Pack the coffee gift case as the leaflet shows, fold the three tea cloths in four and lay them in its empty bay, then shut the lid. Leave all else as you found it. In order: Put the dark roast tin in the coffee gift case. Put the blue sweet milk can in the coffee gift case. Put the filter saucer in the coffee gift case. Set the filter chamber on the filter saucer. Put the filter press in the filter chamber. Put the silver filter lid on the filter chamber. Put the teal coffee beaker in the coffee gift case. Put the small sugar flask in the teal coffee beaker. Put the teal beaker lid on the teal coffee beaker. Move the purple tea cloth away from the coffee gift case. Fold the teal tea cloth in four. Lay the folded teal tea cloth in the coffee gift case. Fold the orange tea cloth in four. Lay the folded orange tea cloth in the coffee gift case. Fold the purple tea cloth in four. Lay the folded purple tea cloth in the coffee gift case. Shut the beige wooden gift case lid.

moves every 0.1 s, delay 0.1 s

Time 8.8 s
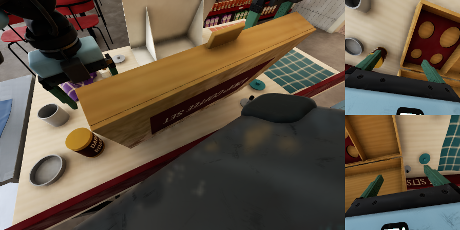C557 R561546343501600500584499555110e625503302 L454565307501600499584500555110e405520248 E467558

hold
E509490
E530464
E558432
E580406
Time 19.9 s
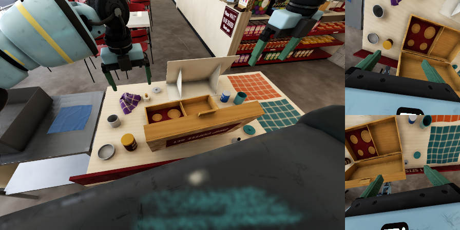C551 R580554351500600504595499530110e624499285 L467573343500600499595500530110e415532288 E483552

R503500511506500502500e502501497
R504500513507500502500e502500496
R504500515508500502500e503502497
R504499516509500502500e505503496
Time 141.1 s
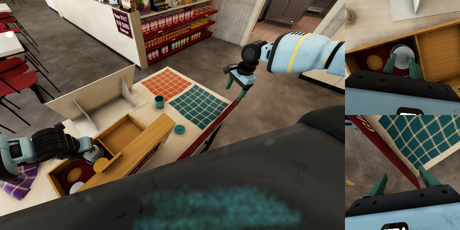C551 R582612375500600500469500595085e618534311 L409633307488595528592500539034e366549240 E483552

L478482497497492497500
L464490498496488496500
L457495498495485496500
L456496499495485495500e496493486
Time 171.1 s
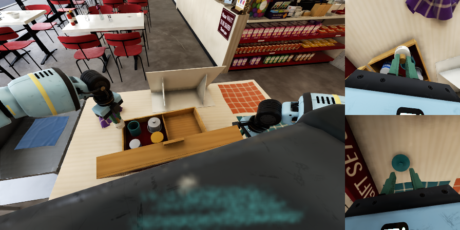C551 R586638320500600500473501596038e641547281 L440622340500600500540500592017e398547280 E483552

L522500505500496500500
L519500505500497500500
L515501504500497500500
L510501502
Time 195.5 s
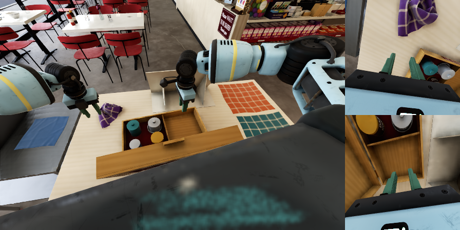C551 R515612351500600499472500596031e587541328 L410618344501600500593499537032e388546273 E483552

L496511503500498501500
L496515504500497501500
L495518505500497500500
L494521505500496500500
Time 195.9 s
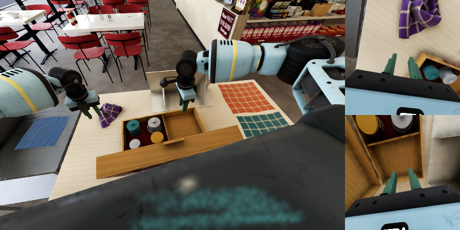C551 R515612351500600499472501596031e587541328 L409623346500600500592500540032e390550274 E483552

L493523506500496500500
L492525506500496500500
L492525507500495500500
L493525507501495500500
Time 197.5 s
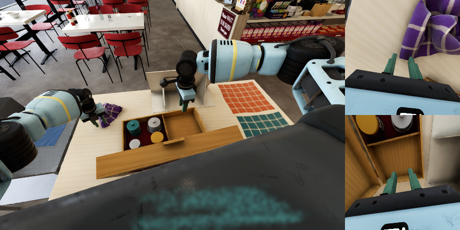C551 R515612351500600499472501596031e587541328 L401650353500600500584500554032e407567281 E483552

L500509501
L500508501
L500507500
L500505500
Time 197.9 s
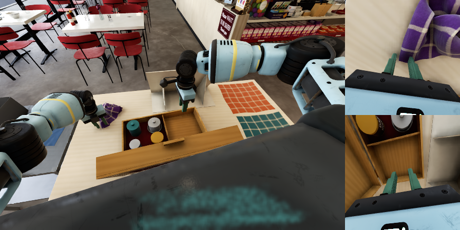C551 R515612351500600499472501596031e587541328 L401654353500600499584500554032e410570282 E483552

L500503501
L500503500
hold
hold
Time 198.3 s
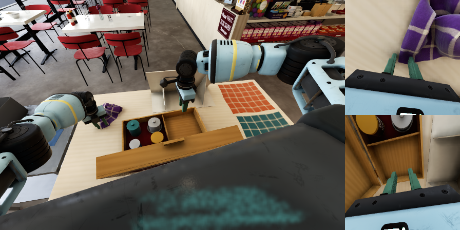C551 R515612351500600499472501596031e587541328 L401655353500600500584500554032e412570283 E483552

hold
L500501500
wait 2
L500502500500499500496
hold
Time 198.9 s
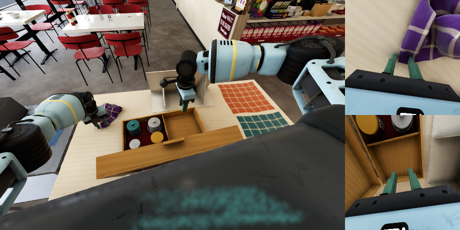C551 R515612351500600499472501596031e587541328 L401655353500600500584500554032e412571283 E483552

hold
hold
L500502499500500501495
hold
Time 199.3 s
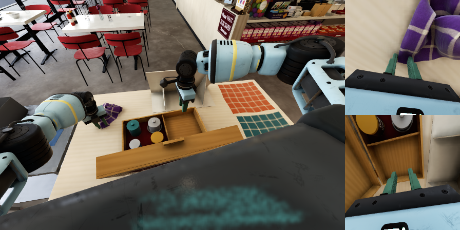C551 R515612351500600499472501596031e587541328 L401655353500600500584500555023e411570282 E483552

R500500500 L499502499
hold
L499502499499500500495
hold
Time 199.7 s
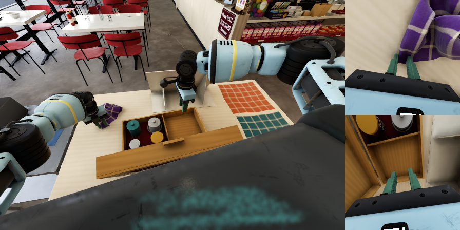C551 R515612351500600499472501596031e587541328 L401655353500600500584500555018e412571283 E483552

hold
hold
L499502499500500500495
hold
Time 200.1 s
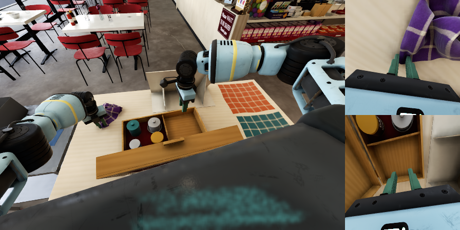C551 R515612351500600499472501596031e587541328 L401655353500600500584500555013e412571283 E483552

hold
hold
L499502500500500501496
hold
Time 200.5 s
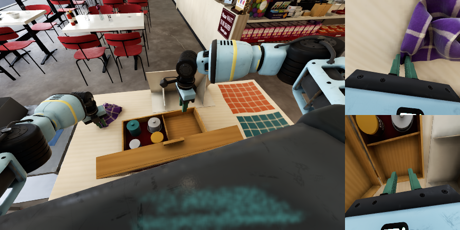C551 R515612351500600499472501596031e587541328 L401655353500600500584500555009e411570283 E483552

hold
hold
L500502499499500500497
hold
L500502500500500500503
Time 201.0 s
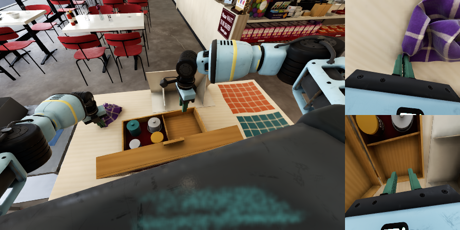C551 R515612351500600499472501596031e587541328 L401655353500600500584500555004e412571283 E483552

hold
L500502499500500500495
hold
hold
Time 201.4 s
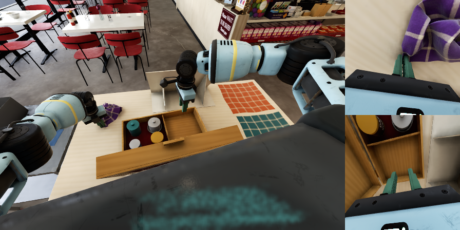C551 R515612351500600499472501596031e587541328 L401655353500600500584500555002e411570283 E483552

L500502500
hold
hold
hold
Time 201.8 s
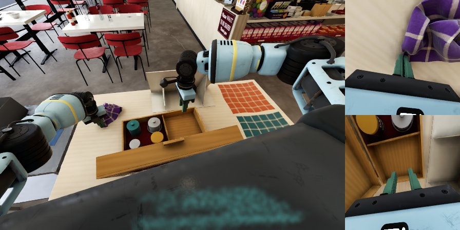C551 R515612351500600499472501596031e587541328 L401655353500600500584500555002e412571283 E483552

hold
L500499500
L500495500
L500489501
L499484501
L500480501
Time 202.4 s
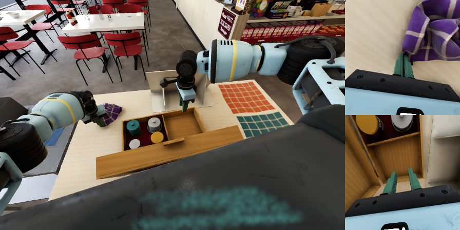C551 R515612351500600499472501596031e587541328 L401651353500600500584500555002e408567282 E483552

L500477500500500500500
L500473502502501501500
L499470502503501502500
L499465502505501503500
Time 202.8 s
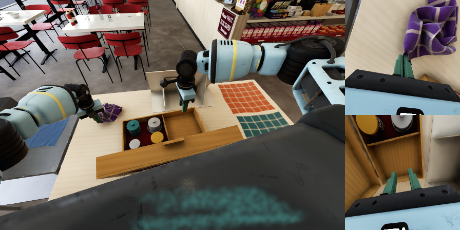C551 R515612351500600499472501596031e587541328 L401640354498600502584500554002e400560279 E483552

L499462503506501503500
L499460503507501503500
L500459502507501504500
L500459502507501504500e486472490
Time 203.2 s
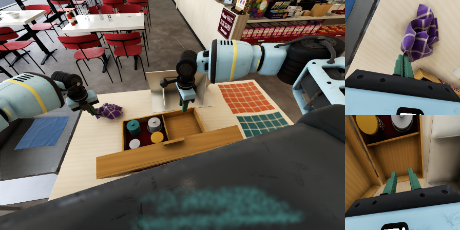C551 R515612351500600499472501596031e587541328 L401623355493599512585500553002e391549274 E483552

L500459502507501504500
L500459502507501504500
L501460502507501504500
L500459503507501504500
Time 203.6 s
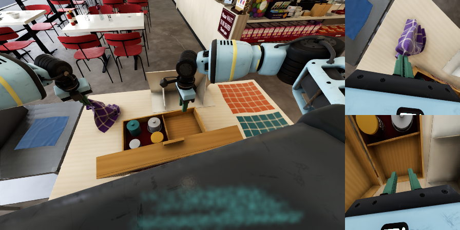C551 R515612351500600499472501596031e587541328 L401605356487597523586499551002e386538270 E483552

L500458502507502504500
L500458502507502504500
L500459502507501504500
L501459501507501504500
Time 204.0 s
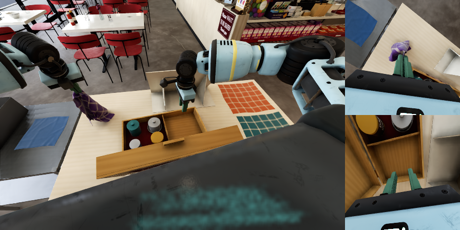C551 R515612351500600499472501596031e587541328 L401587357482593533587499549002e383530266 E483552

L502458500507501504500
L502458497507501504500
L503460494507501504500
L504460493507501504500e497480488
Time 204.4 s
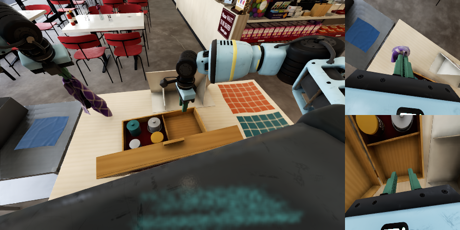C551 R515612351500600499472501596031e587541328 L401569356477587543588499548002e381522262 E483552

L504460492507501504500
L505460491507501504500
L505461491507501504500
L504464492506501504500
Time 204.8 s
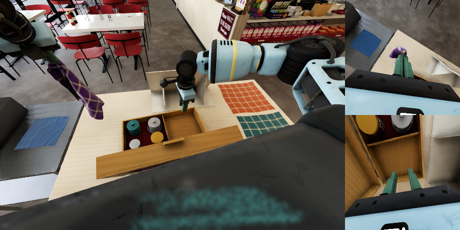C551 R515612351500600499472501596031e587541328 L404551353473580553589499546002e380514256 E483552

L504468493505501503500
L504472494505501502500
L503476495504501502500
L502481496503501502500
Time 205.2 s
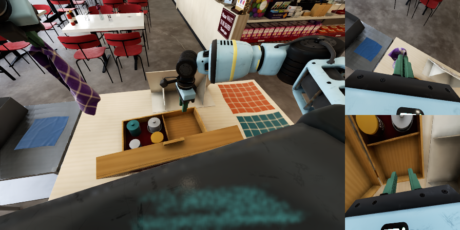C551 R515612351500600499472501596031e587541328 L405537349470574560589500545002e380510253 E483552

L502483497503501502500
L501487497503500502500
L501491498
L500496499
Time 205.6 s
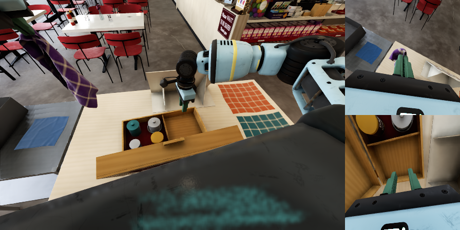C551 R515612351500600499472501596031e587541328 L406530348468571563590500544002e380508252 E483552

hold
hold
hold
hold
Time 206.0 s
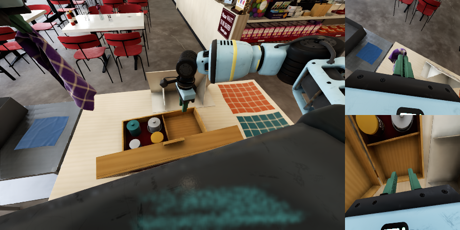C551 R515612351500600499472501596031e587541328 L406530348468571563590500544002e380508251 E483552

hold
hold
hold
hold
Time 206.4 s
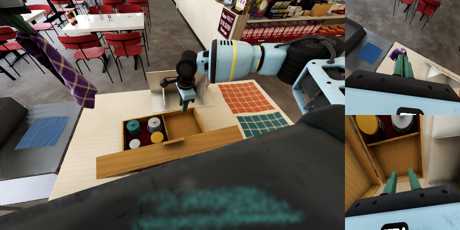C551 R515612351500600499472501596031e587541328 L406530348468571563590500544002e380508252 E483552

hold
hold
hold
hold
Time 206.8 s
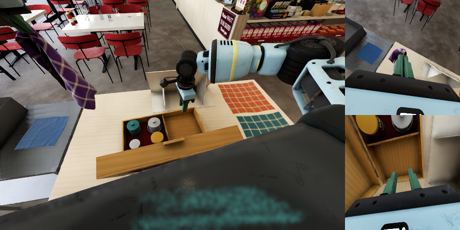C551 R515612351500600499472501596031e587541328 L406530348468571563590500544002e380508252 E483552

hold
hold
hold
hold
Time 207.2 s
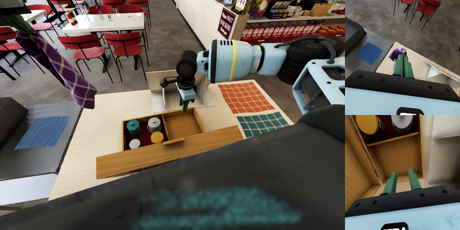C551 R515612351500600499472501596031e587541328 L406530348468571563590500544002e380508252 E483552

hold
hold
hold
hold
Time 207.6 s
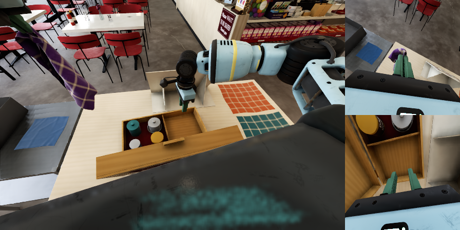C551 R515612351500600499472501596031e587541328 L406530348468571563590500544002e380508252 E483552

hold
hold
hold
hold
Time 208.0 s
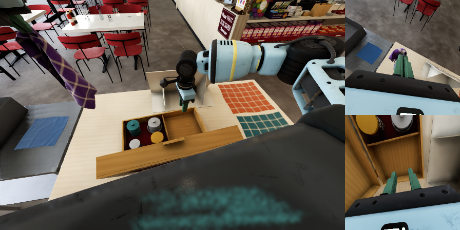C551 R515612351500600499472501596031e587541328 L406530348468571563590500544002e380508252 E483552

hold
hold
hold
hold
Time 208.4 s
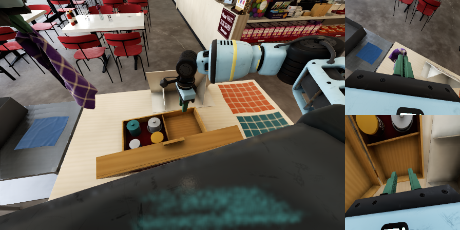C551 R515612351500600499472501596031e587541328 L406530348468571563590500544002e380508252 E483552

hold
hold
hold
E488501
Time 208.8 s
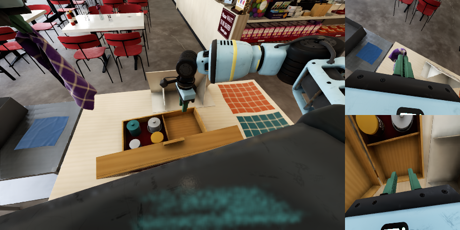C551 R515612351500600499472501596031e587541328 L406530348468571563590500544002e380508252 E483552

E463502
E430503
E398504
E374506
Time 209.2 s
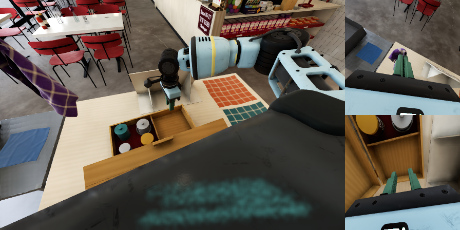C552 R486612351500600499450501587031e562541346 L381530321454571554576500565002e379508222 E469552

E360506
E360506
E372506
E396505
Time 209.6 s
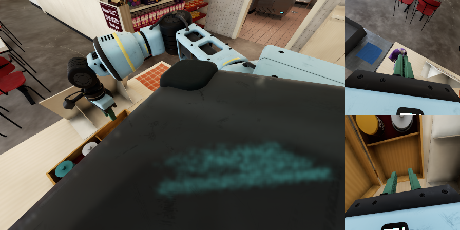C553 R423611322500600499410501544031e488540360 L352530238432571519527500596002e407507155 E435554

E429503
hold
hold
hold
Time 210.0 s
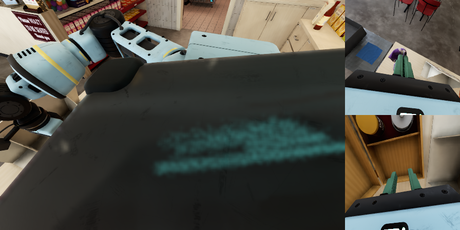C554 R404611300500600499402501521031e458540353 L356529202429571502503500600002e429507134 E421554

hold
hold
hold
hold
hold
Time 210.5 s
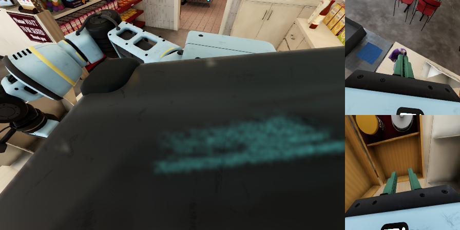C554 R404611300500600499402501520031e458540353 L356529201429571501502500600002e429507134 E420554

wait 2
E508500
E528499
E557498
E589497
E618496
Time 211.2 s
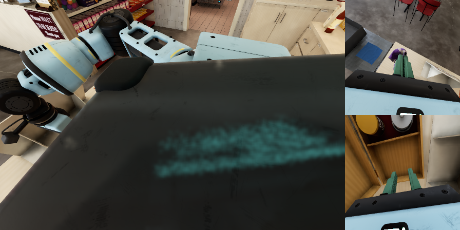C553 R414611313500600499406501534031e475540358 L353530223430571512517500599002e416507145 E429554

E639495
E652495
E654495
E647495
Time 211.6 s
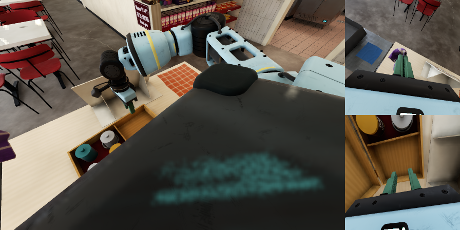C552 R475612349500600499442501581031e550540351 L373530309449571549569500572002e381508209 E463553

E630495
E605496
E572497
hold
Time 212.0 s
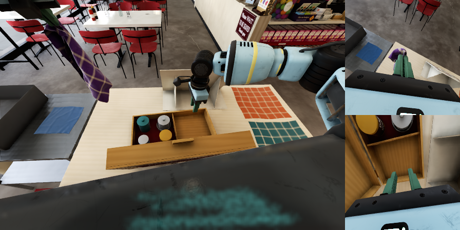C551 R539612346500600499493501600031e605541309 L432530365482571568597500525002e387508276 E495552

hold
hold
hold
hold
